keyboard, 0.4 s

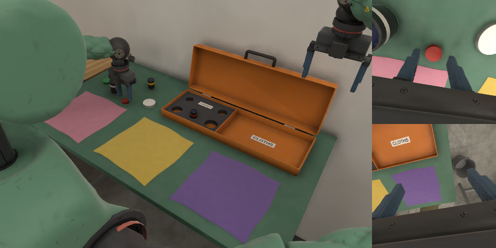R 372 374 652, 0 100 0, 82 0 -57, 110. L -251 681 1031, 0 100 -1, 82 -1 -57, 47. Camera 714, 1 63 78, 100 -1 0

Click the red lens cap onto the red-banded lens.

L> f17
